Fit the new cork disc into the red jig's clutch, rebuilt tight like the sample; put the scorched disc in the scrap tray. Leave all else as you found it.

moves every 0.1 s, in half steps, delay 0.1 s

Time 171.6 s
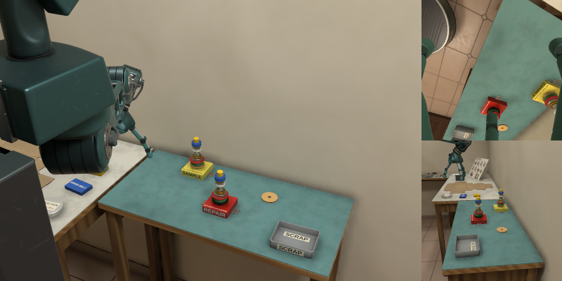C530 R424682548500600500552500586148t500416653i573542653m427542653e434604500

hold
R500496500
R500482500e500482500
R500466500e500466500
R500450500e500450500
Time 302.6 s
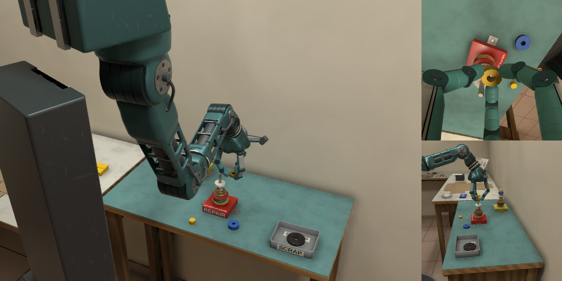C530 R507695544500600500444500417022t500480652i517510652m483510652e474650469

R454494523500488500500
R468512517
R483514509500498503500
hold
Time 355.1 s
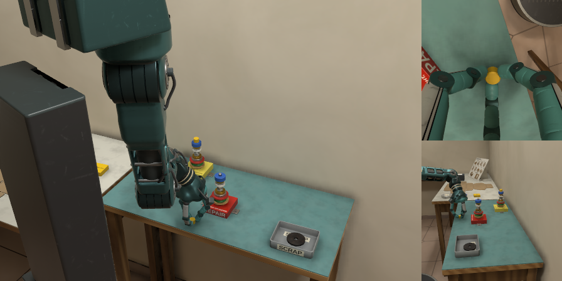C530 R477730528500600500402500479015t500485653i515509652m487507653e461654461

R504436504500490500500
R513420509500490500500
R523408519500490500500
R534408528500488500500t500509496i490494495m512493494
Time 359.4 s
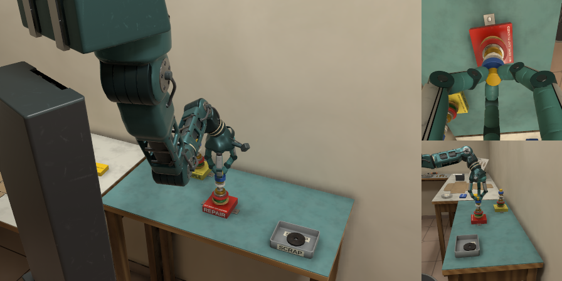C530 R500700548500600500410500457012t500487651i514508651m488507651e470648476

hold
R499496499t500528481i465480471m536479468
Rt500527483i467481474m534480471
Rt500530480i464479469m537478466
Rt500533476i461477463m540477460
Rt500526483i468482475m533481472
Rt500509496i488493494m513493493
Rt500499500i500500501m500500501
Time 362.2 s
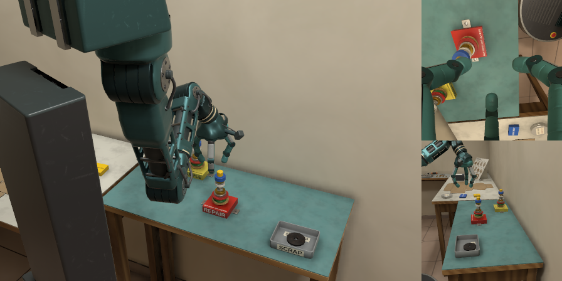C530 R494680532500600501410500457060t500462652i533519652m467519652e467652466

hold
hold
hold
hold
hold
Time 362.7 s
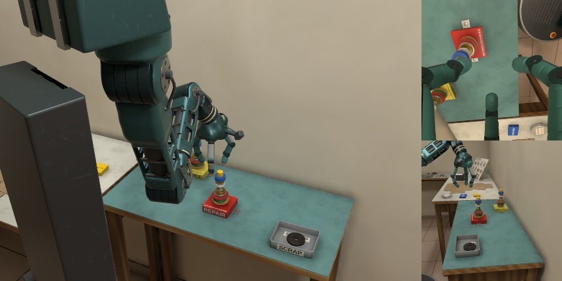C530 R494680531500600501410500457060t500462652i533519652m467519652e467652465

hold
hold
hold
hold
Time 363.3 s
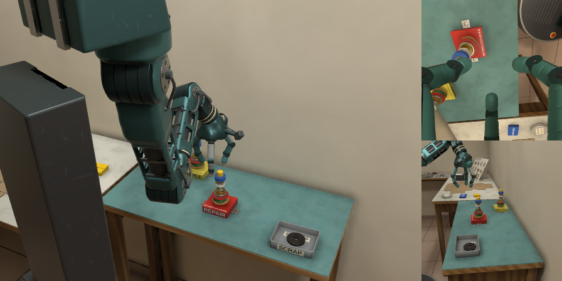C530 R494680531500600501410500457060t500462652i533519652m467519652e467652465

done
